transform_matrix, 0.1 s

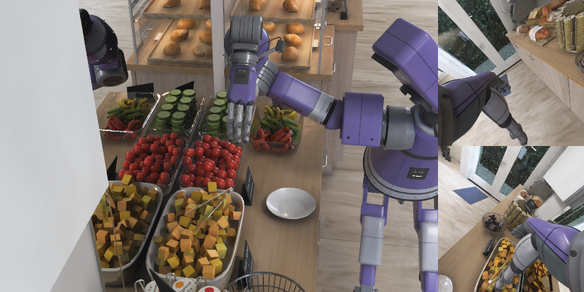R 348 -466 345, 0 0 -100, 100 0 0, 96, tips 15 -12 123, 21 106 124, 4 106 125, -13 107 122. L 582 -2 287, 0 0 -100, -100 0 0, 96, tips 15 12 123, 21 -106 124, 4 -106 125, -13 -107 122. Camera 1505 -301 1063, -82 -17 -55, -18 98 -3
right matrix: 0.001 1.000 0.001 0.348 1.000 -0.001 0.000 -0.466 0.000 0.001 -1.000 0.345; gripper: 0.096; thumb: 0.015 -0.012 0.123; index: 0.021 0.106 0.124; middle: 0.004 0.106 0.125; ring: -0.013 0.107 0.122
left matrix: 0.000 -1.000 0.000 0.582 -1.000 0.000 0.000 -0.002 0.000 0.000 -1.000 0.287; gripper: 0.096; thumb: 0.015 0.012 0.123; index: 0.021 -0.106 0.124; middle: 0.004 -0.106 0.125; ring: -0.013 -0.107 0.122

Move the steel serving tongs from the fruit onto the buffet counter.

right middle: 0.004 0.104 0.125
